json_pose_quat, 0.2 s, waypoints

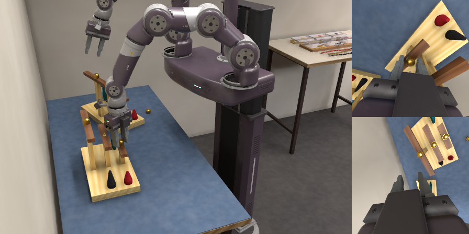R 353 -398 363, 28 -20 -94, -89 31 -33, 40. L 430 -38 125, 0 0 -100, 97 26 0, 34. Base. Camera 905 1009 845, -50 -72 -48, -82 58 -1
{"right": {"position": [0.353, -0.398, 0.363], "rotation": [0.058, -0.562, 0.808, -0.164], "gripper": 0.040}, "left": {"position": [0.430, -0.038, 0.125], "rotation": [0.000, 0.610, 0.793, -0.001], "gripper": 0.034}, "base": [0.000, 0.000, 0.000]}

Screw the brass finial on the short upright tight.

{"left": {"position": [0.431, -0.038, 0.125], "rotation": [-0.002, 0.590, 0.808, -0.001]}}
